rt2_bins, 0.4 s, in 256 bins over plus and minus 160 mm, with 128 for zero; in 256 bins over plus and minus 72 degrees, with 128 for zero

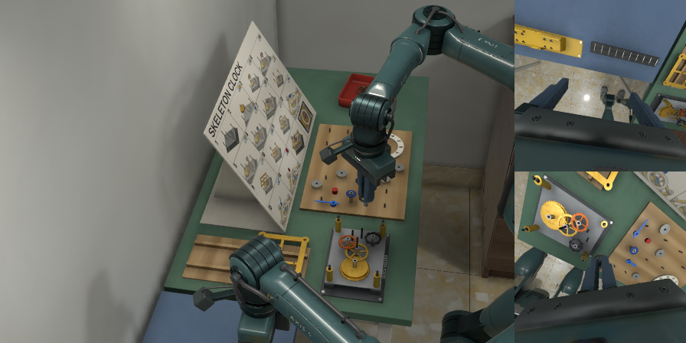R 402 -118 121, -1 -1 -100, 71 -70 0, 8. L 515 307 172, 0 0 -100, 0 -100 0, 110. Base. Camera 323 913 1139, 21 -70 -68, -97 -22 -7

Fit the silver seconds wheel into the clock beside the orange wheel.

0 142 160 112 128 128 128 255 128 128 128 128 128 128 0 128 128 128
